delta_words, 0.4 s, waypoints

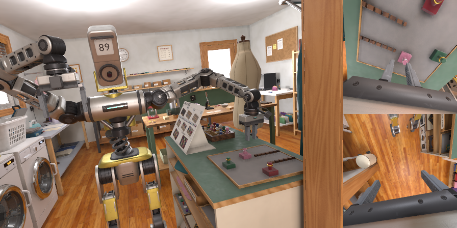R -360 62 655, 0 100 0, 97 0 23, 110. L 355 331 953, -4 100 9, -93 0 -36, 31. Base. Camera 447, -2 17 98, 99 12 0

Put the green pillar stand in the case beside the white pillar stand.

R right 0 L left 73 near 55 tipnear 5 cw 4 tipright 2 B500500500
